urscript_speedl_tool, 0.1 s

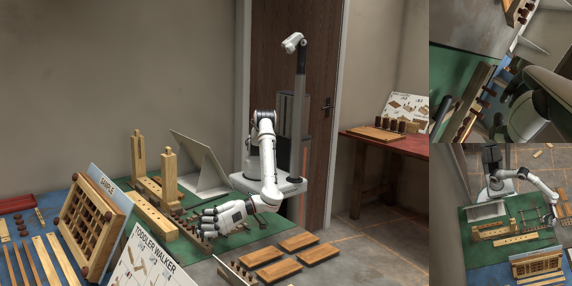R -62 740 1385, -86 24 45, -43 13 -89, 12, tips 24 43 155, 25 90 157, 9 62 105, -14 57 93, -30 56 84. Base. Camera 1595, 0 29 96, 100 0 0

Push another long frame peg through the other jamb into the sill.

speedl(in_tool([0.003, 0.003, 0.006, 0.00, 0.00, 0.00]), a=5)
rq_move(232)
set_thumb([0.000, 0.000, 0.000])
set_index([0.000, 0.000, 0.000])
set_middle([0.000, 0.000, 0.000])
set_ring([0.000, 0.000, 0.000])
set_little([0.000, 0.000, 0.000])
set_base([0.000, 0.000, 0.00])
